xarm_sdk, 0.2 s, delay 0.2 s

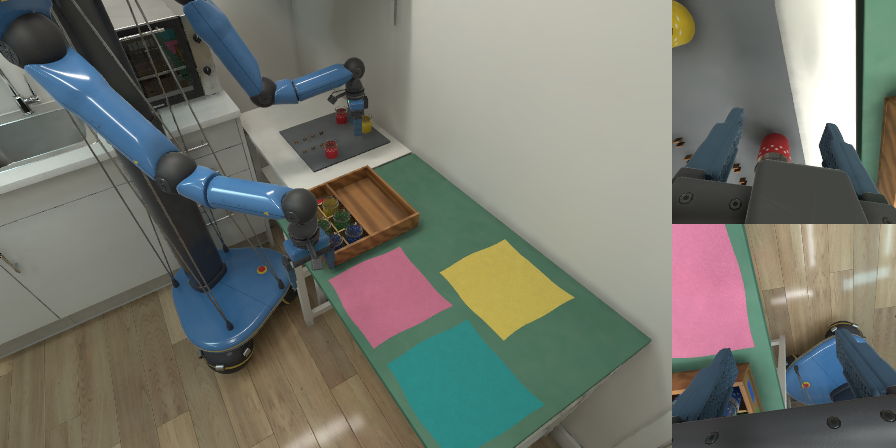R 636 -151 162, 0 0 -100, -50 -87 0, 94. L 402 537 126, 1 -1 -100, 60 -80 1, 76. Base. Camera 1019 -601 920, -39 58 -71, 87 49 -7
right.set_servo_cartesian([635.8, -151.0, 161.7, 179.9, 0.0, -29.9])
right.set_gripper_position(850)
left.set_servo_cartesian([402.1, 536.6, 126.5, 179.5, 0.0, 36.6])
left.set_gripper_position(683)
base.move(0.0, 0.0, 0.0)

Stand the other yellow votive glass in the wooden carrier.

right.set_servo_cartesian([635.9, -151.0, 161.8, 179.9, 0.0, -29.9])
left.set_servo_cartesian([380.6, 622.6, 126.8, 179.9, -0.3, 42.3])
base.move(0.0, 0.1, 0.0)
